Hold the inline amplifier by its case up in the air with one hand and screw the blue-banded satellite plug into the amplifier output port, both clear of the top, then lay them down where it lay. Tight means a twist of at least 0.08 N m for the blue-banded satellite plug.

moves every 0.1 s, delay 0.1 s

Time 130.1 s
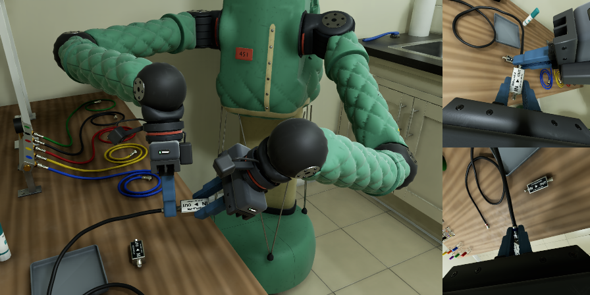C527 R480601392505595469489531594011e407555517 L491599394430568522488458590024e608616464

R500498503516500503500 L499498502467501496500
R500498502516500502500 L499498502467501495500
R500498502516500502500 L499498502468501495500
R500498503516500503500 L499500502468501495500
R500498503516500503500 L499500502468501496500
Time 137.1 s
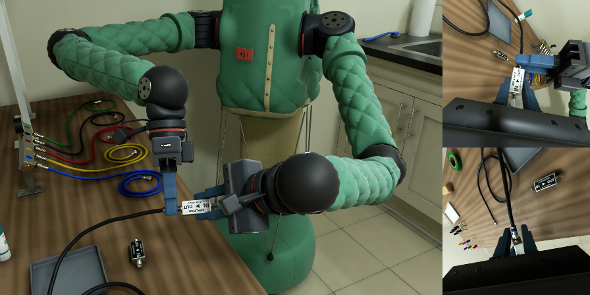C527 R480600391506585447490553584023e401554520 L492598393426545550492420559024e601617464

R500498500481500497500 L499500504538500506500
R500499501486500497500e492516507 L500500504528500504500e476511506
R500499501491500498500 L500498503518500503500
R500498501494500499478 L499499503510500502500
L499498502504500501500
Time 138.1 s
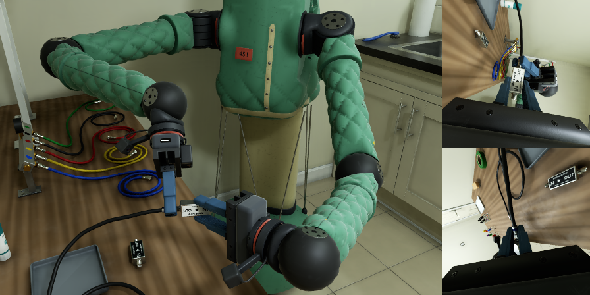C527 R480600391509566426492575566011e392561528 L491599394424505565499400506024e591625469

R500498502506500501500 L500498501488500498500
R501498502510500502500 L500498500479501497500
R501498502514500502500 L501497500472501496500
R501498503516500502500 L501498501468500495500
R501498503516500502500 L500497501467500495500
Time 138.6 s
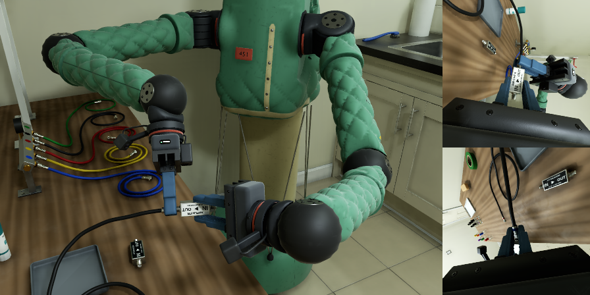C527 R480601391508578437491563577011e395558525 L491599394425529559495408538024e594621466

R500498503516500503500 L500498501467501495500
R500499502517500503500 L500498501466501495500e513492497
R501498502517500503500 L500498501466500495500
R500498503517500503500e531495479 L500498502467501495500
R500498503516500503500 L500498502468501495500
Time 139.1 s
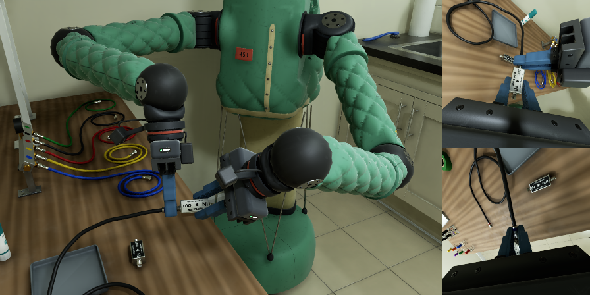C527 R480601392505593464489536593011e405553518 L492599394429564529488449585024e606617464

R500498503516500503500 L499498502467501495500
R500499503516500503500 L499499502467501495500e516504503
R500498502516500502500 L499499502467501495500
R500498502516500502500 L499499502468501495500
R499497503516500503500 L498499502467501495500
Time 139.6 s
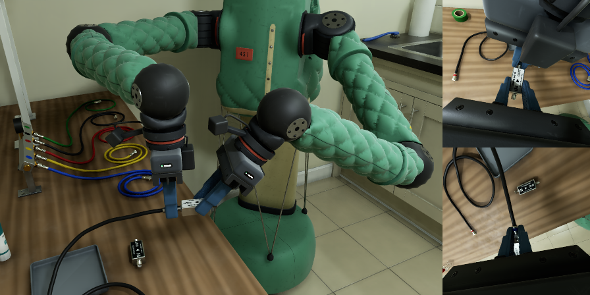C527 R480601393502600494487506599011e419550510 L492599394435574485486509599024e618616466

R500497503515500503500 L499499503468501496500
R500498503513501502500 L499500502472501496500
R500498502510501502512 L499500502479501496500
R499498502506501501500 L498501502489501498500
L498500502
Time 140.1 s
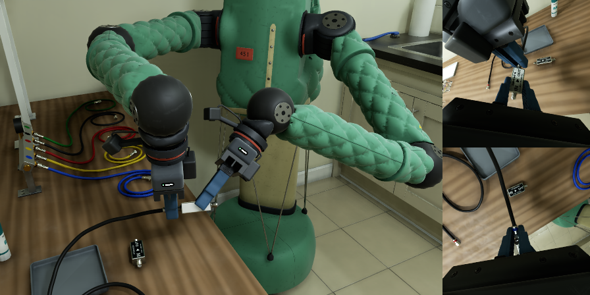C527 R481601393498598519487481597011e434549503 L492599394439562450489556582024e628618469

hold
R499498501497500500500 L499497501504500501500
R499498501492500499500 L500496502515500502500
R499498500486500498500 L499495502528500504500e477497493
R498498500479500497500 L499494502542500506500e466495490
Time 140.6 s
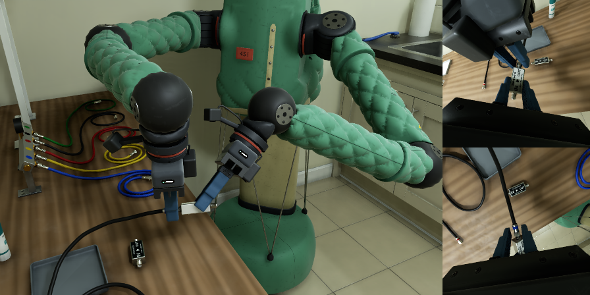C527 R481601393499599512487488599023e432549503 L492599394438567459489544589024e627618468

R499498500474500496500 L498496501552500508500e459495489
R499498500472500496500 L499496500556500508500e456495490
R500498499472500496500 L500498499557500508500e453498493
R500498499472500496500 L501499499556500508500
R500498500473500495500 L500500501555500508500
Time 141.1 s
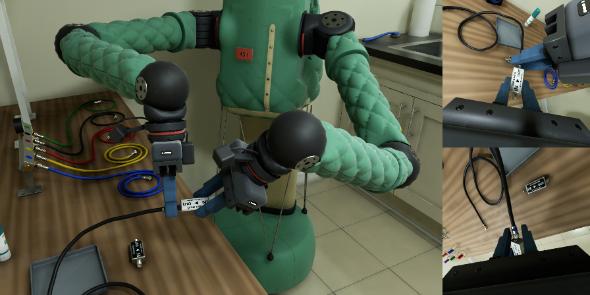C527 R480600392504594466488535593023e409550515 L492598394429565528488451586024e609615464

R500498500474500495500 L499501503553500508500
R499498500476500496500e478518516 L498500504547500507500
R500499500480500497500 L499500504538500506500
R501498500485500498500 L500499504528500505500
R501499501491500499500 L500499503519500503500e481508504
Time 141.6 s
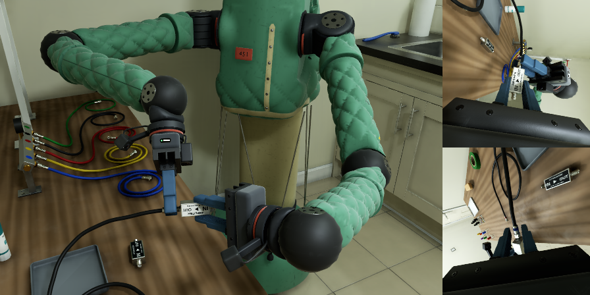C527 R480600391509571430491570571023e394556526 L492599394424515564497402520024e594621466

R500498501495500499478 L500498502510500502500
L499498502504500501500
hold
R500498501
hold
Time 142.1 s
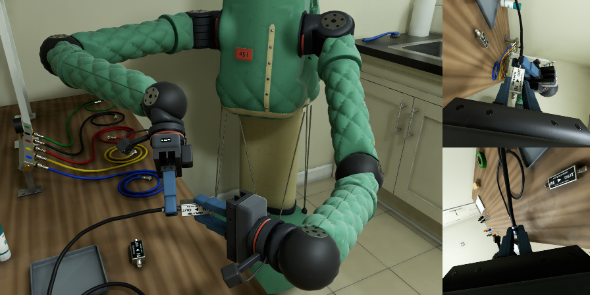C527 R480600391509566426492575566011e392559528 L491599394424505565499400506024e591625468

hold
R500498501501500500500 L500499501497500499500
R500498502505500501500 L500499501489500498500
R500497502510500502500 L500498500479500497500
R501497503514500502500e518489485 L501497500472500496500
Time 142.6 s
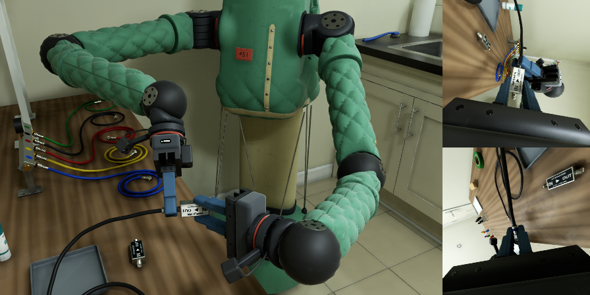C527 R480601391509570429491571570011e393559527 L491599394424513564498402517024e592624468

R501498503516500502500 L501498500468500494500e508481491
R501498503516500502500 L501498501466500494500
R500499503517500502500e524494483 L500499501466501495500
R500497502517500503500 L500498500466501495500
R500498503517500503500 L500498501467501495500
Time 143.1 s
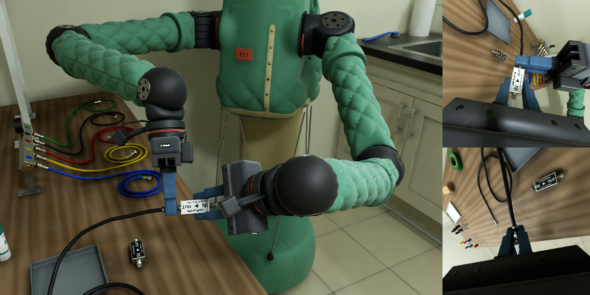C527 R480601392506588453490548587011e401552521 L491599394427552544491429570024e601618465

R501498503516500503500 L500498502467500495500
R500498503516500503500 L500499502467500494500
R500498503516500503500 L499499502466501494500
R499498503516500502500 L499499502467501495500
R500498503516500502500 L499499502467501495500e515504506
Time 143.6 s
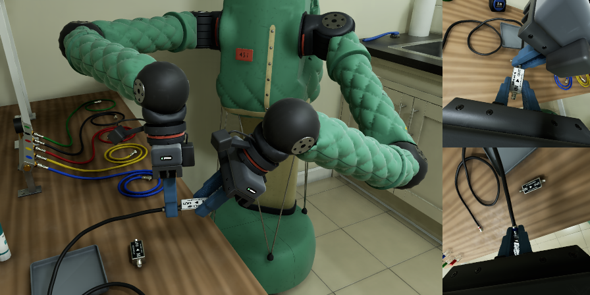C527 R481601392503598482488518598011e413548513 L492598394432574503487484598024e614616464

R500498502516500503500 L499499502468501495500
R499498502516500503500 L498500502468501495500
R500499503515500503500 L499501502468501495500
R500498503513501502500 L499501502472501496500
R500498503511501502500 L498501502479501497500
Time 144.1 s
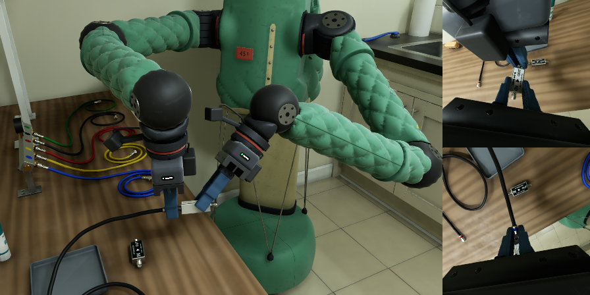C527 R481601393499600509487491599011e429547505 L492598394438569462487539591024e625617468

R499498502 L498501502489501498500
R500497501501500500500
R499497501
L498500502
hold
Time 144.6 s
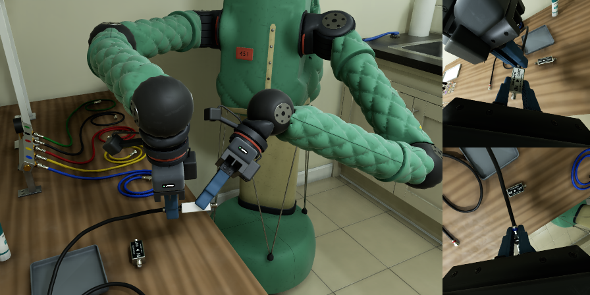C527 R481601393498598519487481597011e435548502 L492599394439561449489557581024e629619469

hold
R500497501500500500512
L499500502
hold
hold
